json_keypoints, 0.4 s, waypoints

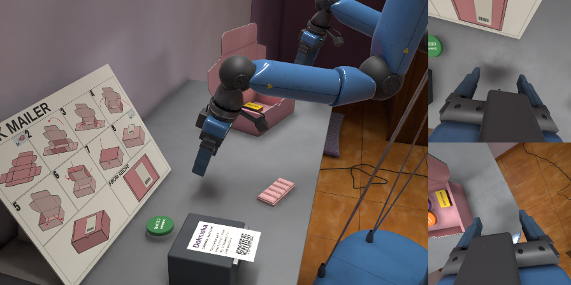R 477 -117 122, 26 0 -97, 0 -100 0, 84. L 403 520 78, 29 11 -95, 35 -94 0, 84. Base. Camera -113 1183 575, 52 -71 -47, -80 -60 1
{"right": {"points": [445.8, -116.3, 238.0, 476.4, -64.8, 121.8, 476.7, -168.8, 122.3]}, "left": {"points": [368.6, 507.2, 192.1, 421.4, 471.2, 78.0, 384.8, 568.5, 77.7]}, "base": [0.0, 0.0, 0.000]}

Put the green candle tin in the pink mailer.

{"left": {"points": [334.3, 659.1, 178.9, 391.9, 632.4, 64.6, 340.5, 722.8, 64.9]}, "base": [-0.1, 0.0, 0.000]}
